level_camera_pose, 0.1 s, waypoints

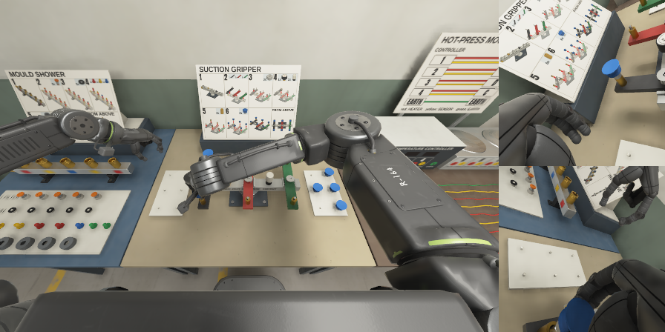R -159 465 256, 0 100 0, -71 0 71, 24, tips 12 20 104, 19 57 105, 4 57 105, -9 36 47, -18 35 43. L -329 420 378, 0 100 0, -64 0 -77, 40, tips 13 -13 105, 20 -66 106, 5 -66 106, -8 -33 56, -18 -33 50. Base. Head 0 52. Camera 641, 0 79 61, 100 0 0
R460616314500600500429500571024t500500500i500500500m500500500r500500500l500500500 L418605344500600500436500423040t500500500i500500500m500500500r500500500l500500500 B500500500 E500500

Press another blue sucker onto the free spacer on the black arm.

R460617313499600502429498571010t501513496i499493498m500492497r501499500l501499501 L418605344500600500436500423041t500502500r500500498l501500499 E501499
